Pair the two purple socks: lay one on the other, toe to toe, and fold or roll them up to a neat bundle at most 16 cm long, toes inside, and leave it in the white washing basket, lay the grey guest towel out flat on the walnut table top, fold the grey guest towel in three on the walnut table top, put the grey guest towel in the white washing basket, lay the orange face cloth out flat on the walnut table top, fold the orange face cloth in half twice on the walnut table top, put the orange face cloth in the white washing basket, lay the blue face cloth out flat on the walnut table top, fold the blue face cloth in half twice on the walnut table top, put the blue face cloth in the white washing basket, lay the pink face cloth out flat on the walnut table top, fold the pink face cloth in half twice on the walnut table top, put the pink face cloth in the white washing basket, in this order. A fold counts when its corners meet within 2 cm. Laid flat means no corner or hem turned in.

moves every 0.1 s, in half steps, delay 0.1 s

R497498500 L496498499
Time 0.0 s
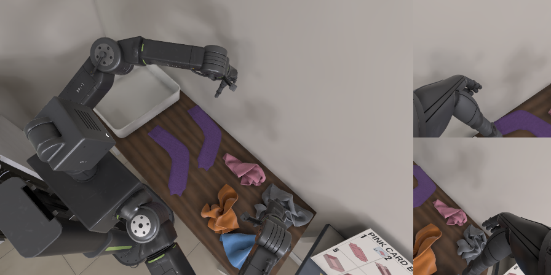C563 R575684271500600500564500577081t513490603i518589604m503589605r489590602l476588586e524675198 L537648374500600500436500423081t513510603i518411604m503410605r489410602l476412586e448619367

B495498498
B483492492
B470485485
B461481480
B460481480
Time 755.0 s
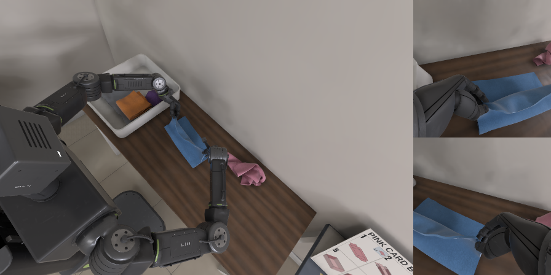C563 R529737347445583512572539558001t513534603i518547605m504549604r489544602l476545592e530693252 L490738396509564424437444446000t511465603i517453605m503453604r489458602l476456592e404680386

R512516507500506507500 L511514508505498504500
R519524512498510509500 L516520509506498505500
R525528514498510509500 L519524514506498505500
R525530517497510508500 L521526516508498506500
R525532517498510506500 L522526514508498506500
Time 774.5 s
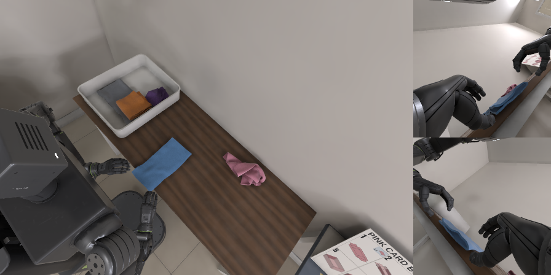C563 R467754294507550587504413549039t512514604i518565605m503565605r489566603l477567592e452707189 L437754324587547513453588494039t513487604i518435605m503435605r489435602l476433592e354704361

R498518499507504500500
hold
hold
hold
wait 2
R503502500 L502502501
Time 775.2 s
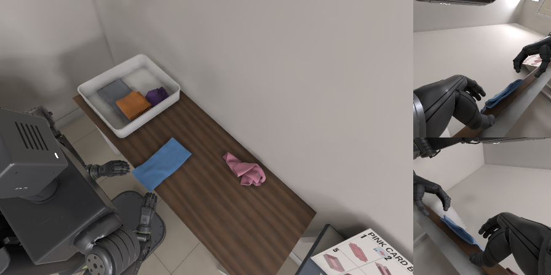C563 R467756294509547588505412547038t512514604i518564605m503565605r489565603l477567592e450709191 L436757323587547513453588494039t513487604i518435605m503435605r489435602l476433592e354705359

R504502501
hold
hold
hold
R500500503 L504500501
R501502508i500499500 L510500500e496504495
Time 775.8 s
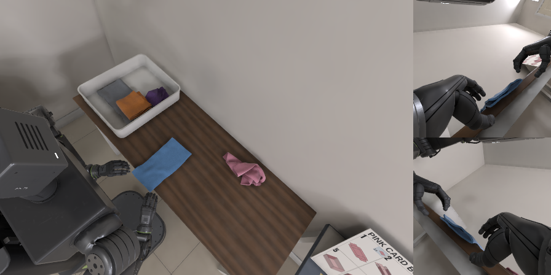C563 R468757294509547588505412547038t512514604i518564605m503565605r489565603l477567592e451709191 L437757324587547513453588494039t513487604i518435605m503435605r489435602l476433592e354705359

R501502518i500499500 L519500502t500495500i499502500m500501500
R502502524r500499500l500499500 L526500502t500499500i500501500r500501500l500501500
R503500530t500505500i500497500m500498500 L530500503t500496500i500502500m500502500
R504500528t500502500i500499500r500498500l500498500 L532500501t500501500i500499500m501500500r500502500l500501500
R504500528t500504500i500498500 L529500502t500496500i500502500m500501500l500501500
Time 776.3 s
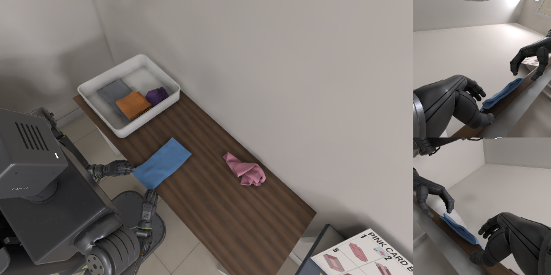C563 R468757299509547588505412547034t513516604i517562605m503563605r489564603l477566592e451712194 L442757324587547513453588494034t513483604i518437605m503437605r489436602l476434592e356707359

R502500524t500499500r500498500l500498500 L526500502t499500500m500502500r500502500l500502500
R503500520t500500501i501500500m500499500 L522500501t500496500m500501500
R502500514t500501500i500499500m500498500r500498500l500498500 L517500500t500499500m500502500r500502500
R502500511t500505500i500497500m500499500 L512500501t500497500i500501500m500501500l501502500
Rt500503500m500498500r500497500 L507500500t500493499i500504500m500502500r500503500l501504500
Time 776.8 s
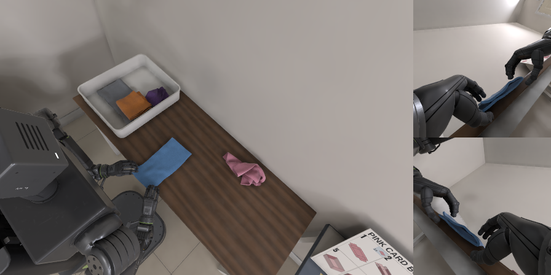C563 R468757304509547588505412547030t513518605i518560605m503561605r489562603l477563592e452714197 L447757325587547513453588494030t513481604i518439605m503439605r489439602l477436592e358709358

R500500503t500503500m500499500l500497500 L504500501t500499500i500503500m500503500
R500500503t501508498i500496499m500497499 L503500500t500497500m500502500r500505500l500505500
Rt500503500i500497500m500496500r500496500l500496500 L503500500t500501500i500501500m500502500r500502500l500501500
Rt500502500i500498500m500499500l500497500 Li499500500m500501500r500505500l500504500
R502498501t500505499i500496499m500499500r500494500l500495500 L503498500t500495499i500503500m500502500l500504500
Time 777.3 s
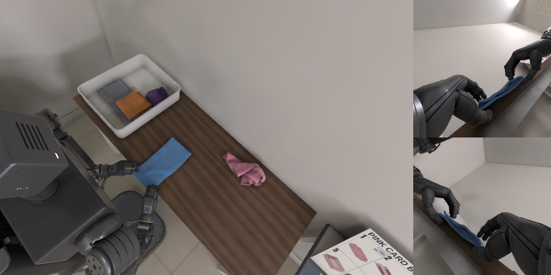C563 R468757304509547588505412547020t513524604i518556605m503558605r490556603l477558592e452715197 L447757325587547513453588494023t513477604i517442605m504442605r489445602l477442592e358709358

Rt501513496i500493498m500497499l500495500 Lt500501500i500501500m500501500r500501500l500501500
Rt501512496i500493498r500496500 Lt500496500i500502500m500501500r500502500l500502500
Rt500507498l500497500 Lt500502501m500502500r500498500l500498500
Rm500498500 Lt500498500m500501500r500502500l500503500
Rt500505499i499496499r500498499 Lt500500501i500501500m500502500r500501500l500501500
R500500500t500506498i499495499m500498500l500499500 Lt500498500m500501500r500503500l500503500
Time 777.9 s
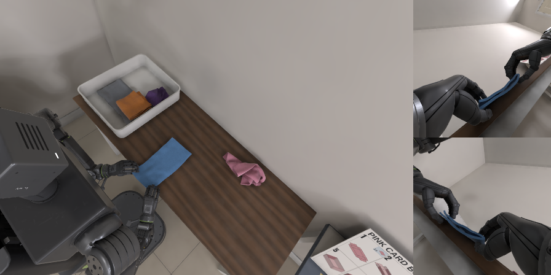C563 R469757305509547588505412547007t513534602i517551604m503554604r489551602l477552592e452715197 L448757325587547513453588494018t513475605i517445605m504444605r489447602l477445592e358709358

Rr500498500l500499500 L503500500t500492498i500504499m500502499r500503500l500502500
Rt501506498i500494499m500498500r500498500l500498500 Lt500498500i500504500m500504500r500501500
Lt500499500i500499500m500501500r500501500l500501500
R500498503i500494498m500497499r500498500 L503498500t500495499i500502500m500501500r500502500l500502500
Rt501508497i500493498r500498500l500499500 L503496500t501487496i500506498m500503499
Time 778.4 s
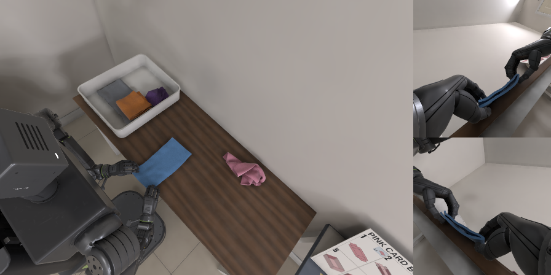C563 R469757305509547588505412547006t513533602i517550604m503552604r489549602l477550592e452715197 L448757325587547513453588494010t513469603i517447605m504447605r489450602l477448592e358709358

R500496503l500499500 L503496500t501487495i500507498
R500496503 L503496500t501492497r500502500l500501500
R500496503l500499500 L504496501t500496499i500504499
R500496503m500498500r500499500
Rt500506498i500495498m500499500 L503496502t500494498i500505499l500501500
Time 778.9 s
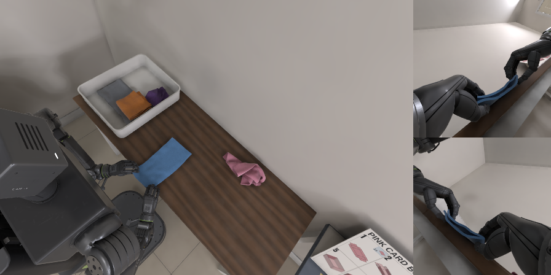C563 R468756305509547588505412547005t514533602i518550605m503551604r489548602l477549592e452715197 L448756325587547513453588494006t514467603i518448605m504449605r489452602l477450592e358709359

R502498501t500502500i500497499 Lt500492497i500506498m500502499
Rt500501500m500501500 Lt500490496i499507498m500503499
hold
R502500501r500499500
Rm500499500 Ll500501500
Lr500501500
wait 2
R502496501496502502500 L503494502498500503500
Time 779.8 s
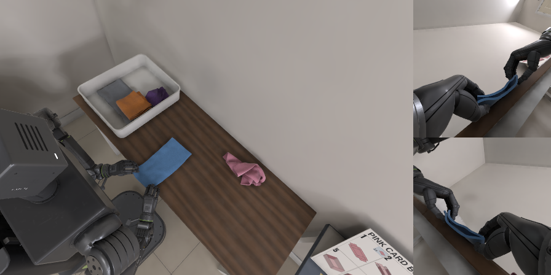C563 R468756305509547588505412547006t514532603i518550605m503552605r489547602l477549592e452715197 L448756325587547512453588494005t514466603i517448605m503450604r489453602l477451592e358708359

R503490502492502504500 L503488502495498506500
R505480504487502508500 L506478505492498511500
R507470508483502510500 L508472506490498517500t501493498i500506499
R512464511480502513500 L512464511487498520500t500497499i500503499m500501500
R515460516479502514500 L515460516487498520500t500498500
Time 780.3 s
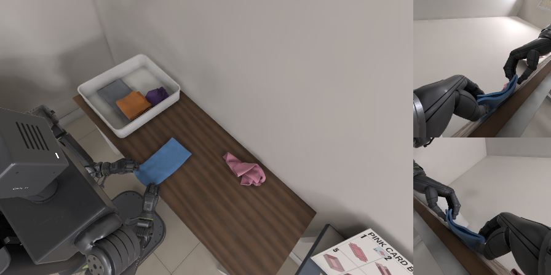C563 R470751307507556582511417556006t514532603i518549604m503552604r489547602l477549592e453712194 L450751326582556510445582487005t513466603i517449605m503449605r489453602l477451592e355705361

R520460520480502513500 L520460520487498520500
R523460525480502513500t500503499 L525460524487496518500m500501500
R528460529480504513500 L527460528487496518500
R529460532480504513500 L528462529487496518500r500501500l500501500
R527462531482504514500t500504499i500497500 L528462529486498519500
